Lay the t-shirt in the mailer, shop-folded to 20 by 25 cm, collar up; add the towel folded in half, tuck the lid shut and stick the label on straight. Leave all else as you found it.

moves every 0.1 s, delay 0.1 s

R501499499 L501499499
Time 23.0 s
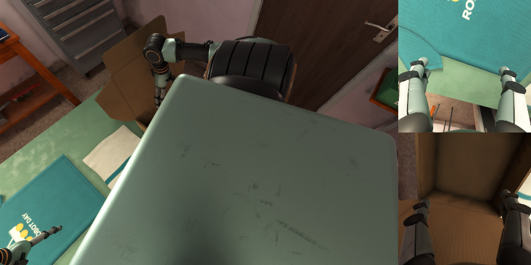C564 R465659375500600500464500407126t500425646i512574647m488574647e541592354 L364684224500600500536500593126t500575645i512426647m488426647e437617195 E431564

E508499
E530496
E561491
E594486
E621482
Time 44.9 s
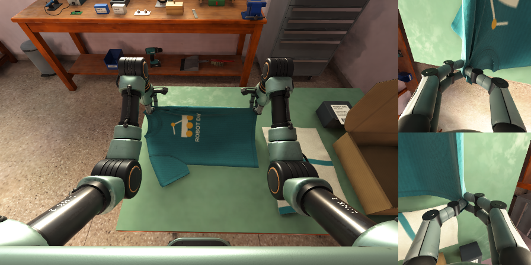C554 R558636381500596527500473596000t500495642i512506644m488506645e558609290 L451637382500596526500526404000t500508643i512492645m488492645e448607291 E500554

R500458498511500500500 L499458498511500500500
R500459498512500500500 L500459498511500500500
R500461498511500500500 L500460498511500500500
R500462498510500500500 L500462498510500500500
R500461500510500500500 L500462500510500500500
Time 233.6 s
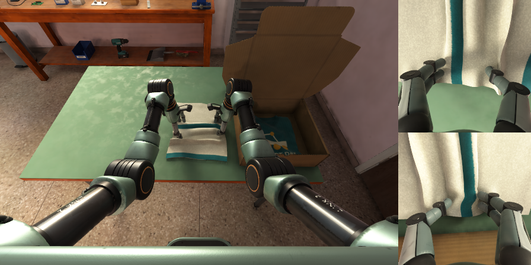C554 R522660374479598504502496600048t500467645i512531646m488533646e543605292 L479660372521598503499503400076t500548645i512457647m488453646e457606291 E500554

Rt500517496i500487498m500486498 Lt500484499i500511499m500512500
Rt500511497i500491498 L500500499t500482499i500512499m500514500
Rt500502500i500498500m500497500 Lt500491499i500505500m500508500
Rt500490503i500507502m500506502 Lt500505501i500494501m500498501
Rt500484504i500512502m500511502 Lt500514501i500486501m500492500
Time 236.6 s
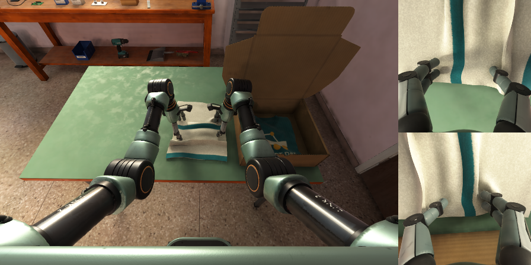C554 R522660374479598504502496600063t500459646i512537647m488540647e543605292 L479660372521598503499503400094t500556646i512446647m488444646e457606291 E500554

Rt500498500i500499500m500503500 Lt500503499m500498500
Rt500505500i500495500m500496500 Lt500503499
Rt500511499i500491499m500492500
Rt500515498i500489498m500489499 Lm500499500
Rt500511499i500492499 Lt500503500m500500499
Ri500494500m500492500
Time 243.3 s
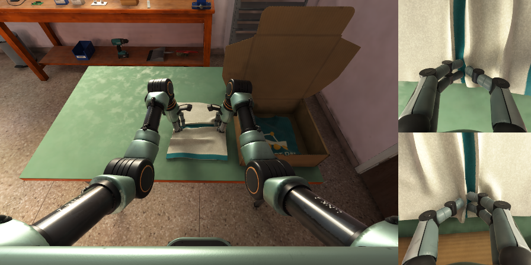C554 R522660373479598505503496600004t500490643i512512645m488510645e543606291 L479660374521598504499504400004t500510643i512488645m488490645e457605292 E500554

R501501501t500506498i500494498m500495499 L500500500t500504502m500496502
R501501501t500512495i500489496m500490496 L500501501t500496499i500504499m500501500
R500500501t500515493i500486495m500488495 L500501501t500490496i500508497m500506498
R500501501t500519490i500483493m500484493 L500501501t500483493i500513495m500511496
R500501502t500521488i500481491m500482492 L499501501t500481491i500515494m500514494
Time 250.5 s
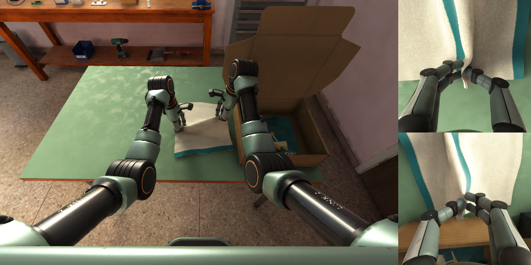C554 R522642374478597505503495600000t500492643i512508645m488509645e542603294 L480655370522598501499501400000t500508642i512491644m488490645e458606291 E500554

R500495497 L497477502502499499500
R500494497500500502500 L498478502502499498500
R500493497 L498479500502499498500
R500493497 L498478500503499499500
R500492497501500501500 L499479499503500499500
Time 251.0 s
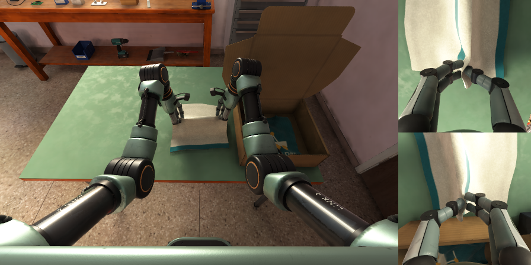C554 R522640373475597505503495600000t500492643i512508645m488509645e543604293 L479643372525597505500505400000t500508642i512491644m488490645e457605291 E500554

R500491497 L499480498503500499500
R501490497502501501500 L499481498503499499500
R500488496503501501500 L499481498503499499500
R500487496503501501500 L500482499503499499500
R500486497503501501500 L500482498503499499500
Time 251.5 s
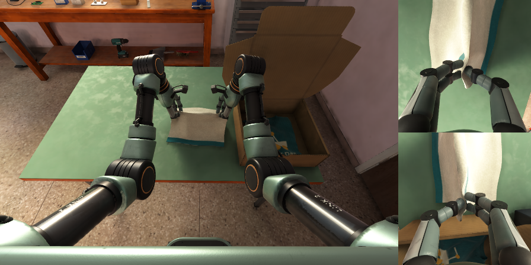C554 R522635372474596509504491600000t500492643i512508645m488509645e543605292 L478633372526596511501511401000t500508642i512490645m488490645e457606291 E500554

R500485497504501501500 L499482498503499499500
R500484497504501500500 L499483498503499499500
R500482497505501500500 L499483498503499499500
R500481497505501501500 L500484498504499500500
R501482497505502500500 L500485498504499500500
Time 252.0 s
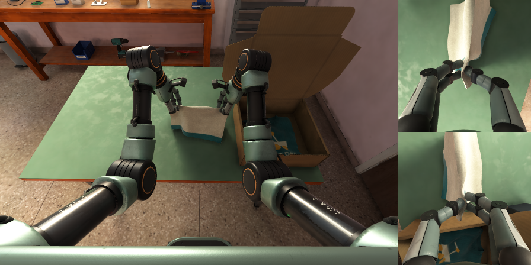C554 R522626371473595518506483598000t500492643i512508645m488509645e541606290 L478624371528595517504517401000t500507642i512490645m488490645e458606291 E500554

R501488498503501500500 L500490498
R500496499501500500500
hold
R500499499
hold
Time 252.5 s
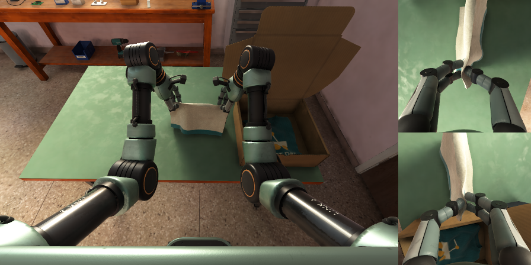C554 R522623371473594521507480598000t500492643i512508645m488509645e540607289 L478621371528594520504519402000t500507642i512490645m488490645e459606290 E500554

hold
hold
R500498499 L500498499
R500494499e501495501 L500494499e499495500
R500488499e501488501 L500488499e499489500
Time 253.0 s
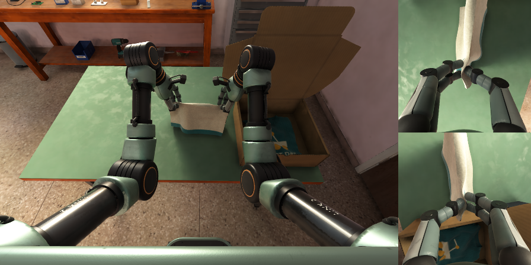C554 R522622371473594521507480598000t500492643i512508645m488509645e540607289 L478621371527594520504519402000t500507642i512490645m488490645e459606291 E500554

R500482499e501482501 L500482498e499483500
R500477499e501479502 L500477498e499479501
R500472499e501477503 L500473499e499477503
R500475499e501478502 L500475499e499478502
R500479499e501480501 L500478499e499479501
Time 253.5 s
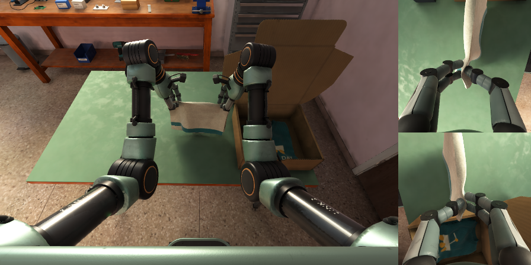C554 R522620371473594521507480598000t500492643i512508645m488509645e540607290 L478619371528594520504519402000t500507642i512490645m488490645e459606291 E500554

R500480498e501480500 L500479499e499480501
R501480498e501480500 L500480499e499480500
R501480499e501480500 L499480499e499480500
R500479499e501479501 L499479499e499480501
R500478499e501479501 L500477499e499479501
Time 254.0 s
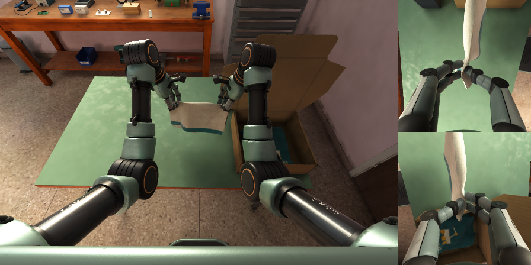C554 R522621371473594521507480598000t500492643i512508645m488509645e540607290 L478619371527594520504519402000t500507642i512490645m488490645e459606291 E500554

R500479499e501479501 L500478499e499479501
R500479499e501479501 L500479499e499479501
R500480499e501480500 L500480499e499480500
R500480498e501480500 L500480498e499480500
R500480498e501480500 L500479498e499480500
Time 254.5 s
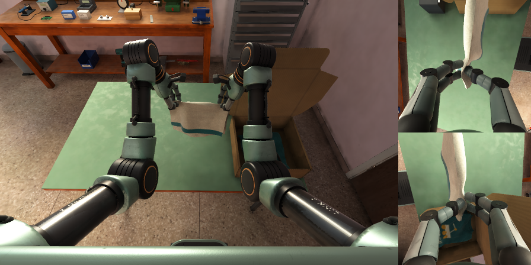C554 R522621371473594521507480598000t500492643i512508645m488509645e540607290 L478619371527594520504519402000t500507642i512490645m488490645e459606291 E500554

R500479499e501479501 L500478499e499479501
R500481499e501480500 L500481499e499480500
R500486499e501482499 L499487499e498483498
R501492499e501489499 L499492499e498490499
L500497498
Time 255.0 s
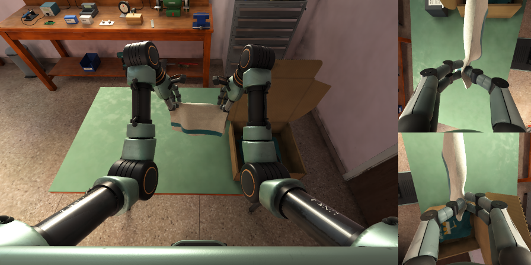C554 R522622371473594521507480598000t500492643i512508645m488509645e540607289 L478621371528594520504519402000t500507642i512490645m488490645e459606291 E500554

hold
R500498499
L500498499501500500500
hold
hold
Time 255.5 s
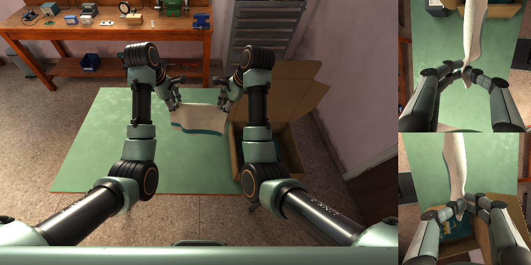C554 R522622371473594521507480598000t500492643i512508645m488509645e540607289 L478621371527594520504520402000t500507642i512490645m488490645e459606290 E500554

hold
hold
hold
hold
hold
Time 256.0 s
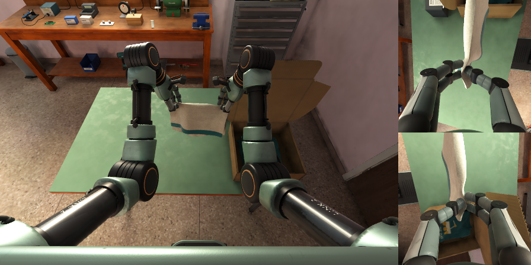C554 R522622371473594521507480598000t500492643i512508645m488509645e540607289 L478621371527594520504520402000t500507642i512490645m488490645e459606290 E500554

hold
hold
hold
hold
hold
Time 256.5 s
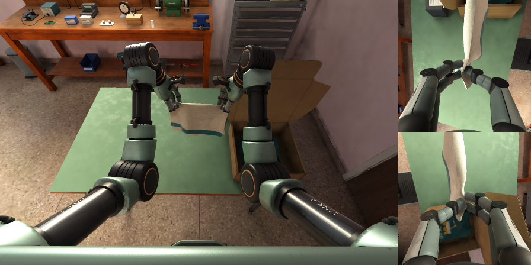C554 R522622371473594521507480598000t500492643i512508645m488509645e540607289 L478621371527594520504520402000t500507642i512490645m488490645e460606290 E500554

hold
hold
hold
hold
hold
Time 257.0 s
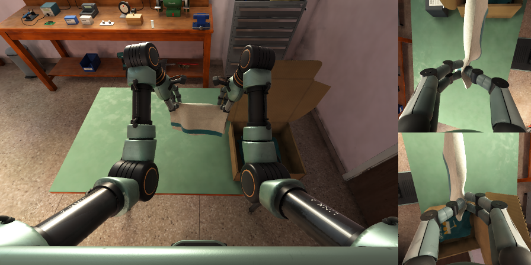C554 R522622371473594521507480598000t500492643i512508645m488509645e540607289 L478621371527594520504520402000t500507642i512490645m488490645e460606290 E500554

hold
hold
hold
hold
B498495500
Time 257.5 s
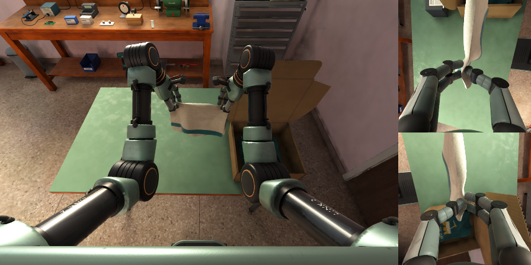C554 R522622371473594521507480598000t500492643i512508645m488509645e540607289 L478621371527594520504520402000t500507642i512490645m488490645e460606290 E500554

B494487500
B490477500
B486467500
B482458499
B479451499
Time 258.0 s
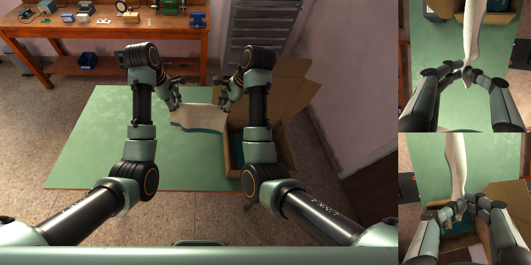C554 R523622370473594521507480598000t500492643i512508645m488509645e540607289 L479621371528594520504520402000t500507642i512490645m488490645e459606290 E500554

B477445499
B476443500
B475440500
B474438500
B475441499
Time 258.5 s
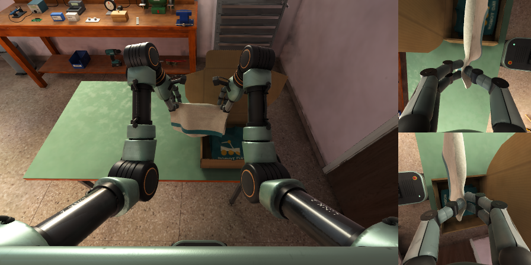C554 R522622371473594521507480598000t500492643i512508645m488509645e537607290 L478621371528594520504520402000t500507642i512490645m488490645e457606291 E500554

B476444499
B478449499
B480454499
B484462500
B488471500
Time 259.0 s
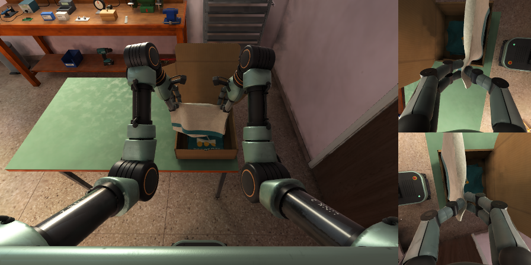C554 R522622371472594521507480598000t500492643i512508645m488509645e537607291 L478621371527594520504520402000t500507642i512490645m488490645e456606292 E500554

B492481500
B496491500
hold
hold
hold
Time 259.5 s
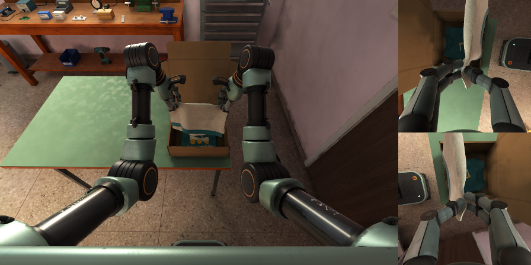C554 R522622371473594521507480598000t500492643i512508645m488509645e540606289 L478621371527594520504520402000t500507642i512490645m488490645e459606290 E500554

hold
hold
hold
hold
hold
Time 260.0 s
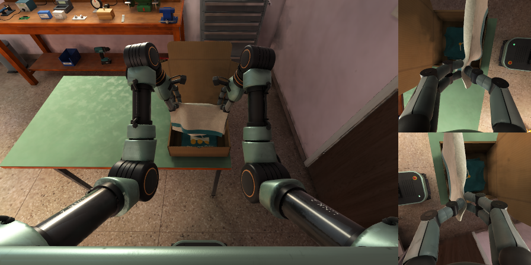C554 R522622371473594521507480598000t500492643i512508645m488509645e540607289 L478621371527594520504520402000t500507642i512490645m488490645e459606290 E500554

hold
hold
hold
hold
hold
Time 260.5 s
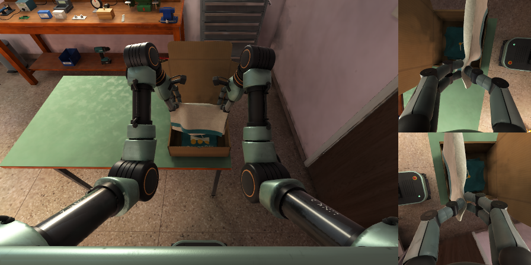C554 R522622371473594521507480598000t500492643i512508645m488509645e540607289 L478621371527594520504520402000t500507642i512490645m488490645e460606290 E500554

hold
hold
hold
hold
hold
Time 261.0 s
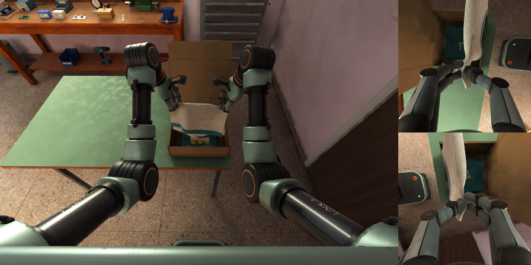C554 R522622371473594521507480598000t500492643i512508645m488509645e540607289 L478621371527594520504520402000t500507642i512490645m488490645e460606290 E500554

hold
hold
hold
hold
hold
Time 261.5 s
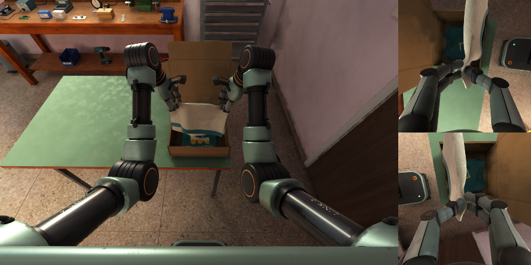C554 R522622371473594521507480598000t500492643i512508645m488509645e540607289 L478621371527594520504520402000t500507642i512490645m488490645e460606290 E500554

hold
hold
hold
hold
hold
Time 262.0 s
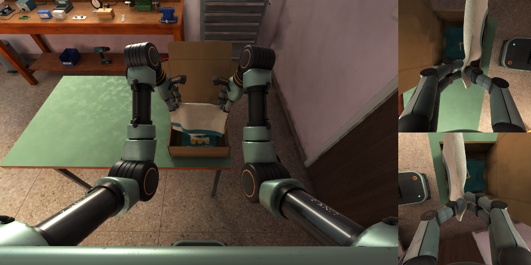C554 R522622371473594521507480598000t500492643i512508645m488509645e540607289 L478621371527594520504520402000t500507642i512490645m488490645e459606290 E500554

hold
hold
hold
B499500500
B491500500
B476500500
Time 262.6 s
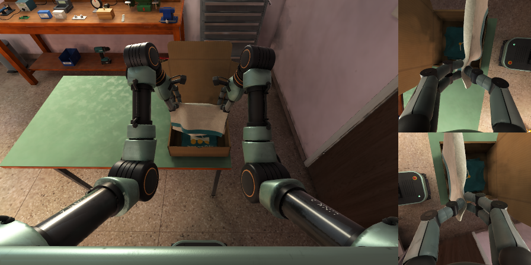C554 R522622371473594521507480598000t500492643i512508645m488509645e540607289 L478621371527594520504520402000t500507642i512490645m488490645e460606290 E500554

B460500500
B451500500
B451500500
B459500500
B472500500
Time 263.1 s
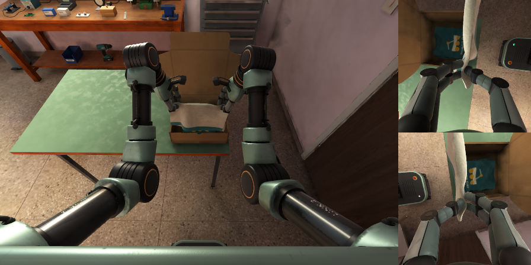C554 R522621371473594522507479598000t500492643i512508645m488509645e540607293 L478620371528594521504521402000t500507642i512490645m488490645e460606294 E500554

B489500500
hold
hold
hold
hold
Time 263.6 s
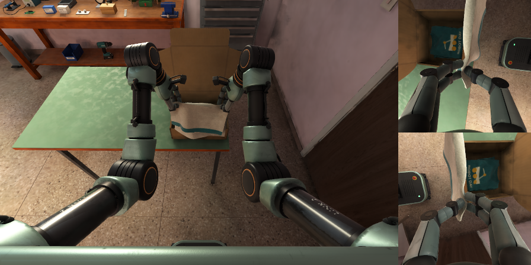C554 R522623371473594521507480598000t500492643i512508645m488509645e540606288 L478622371527594520504520402000t500507642i512490645m488490645e459605289 E500554

hold
hold
L500500500
hold
hold
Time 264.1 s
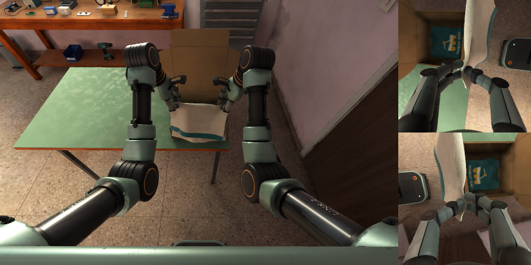C554 R522622371473594521507480598000t500492643i512508645m488509645e540607290 L478621371527594520504520402000t500507642i512490645m488490645e460606291 E500554

hold
hold
hold
hold
hold
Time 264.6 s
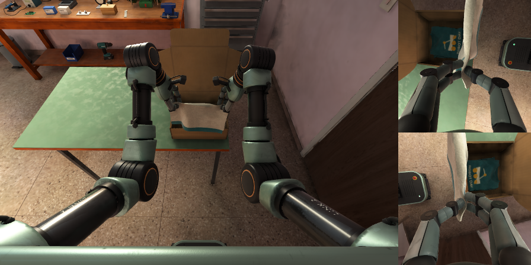C554 R522622371473594521507480598000t500492643i512508645m488509645e540607289 L478621371527594520504520402000t500507642i512490645m488490645e460606290 E500554

R500500500 L500500500
R500504499e501504501 L500504499e499504501
R500511498e501511501 L500510498e499511501
R500517498e501517501 L500517498e499517501
R500522499e501520500 L500522499e499520500
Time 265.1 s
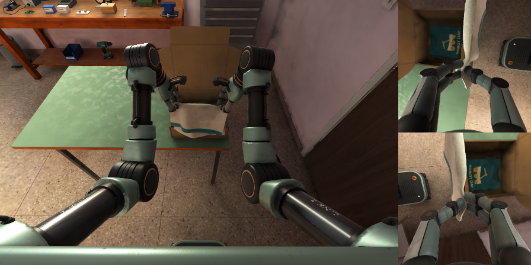C554 R522623371473594521507480598000t500492643i512508645m488509645e540606289 L478621371527594520504520402000t500507642i512490645m488490645e460605290 E500554

R500525499e501521500 L500525499e499522500
R500522499e501521501 L500521499e499521501
R500520498e501521501 L500520499e499521501
R500519498e501520501 L500519499e499520502
R500520498e501520501 L500520498e499520501
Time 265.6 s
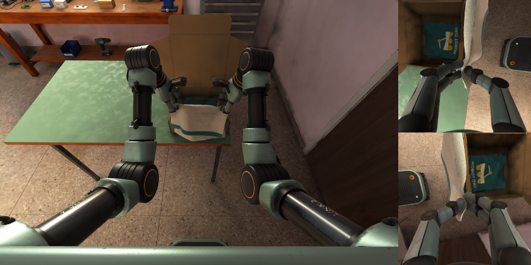C554 R522624371473594521507480598000t500492643i512508645m488509645e540606288 L478623371527594520504520402000t500507642i512490645m488490645e460605289 E500554

R500519499e501520502 L500519498e499520502
R500519499e501519502 L500518499e499519502
R500519499e501519502 L500518499e499519502
R500519499e501520502 L500519499e499520502
R500514499e501518503 L499515499e499519503
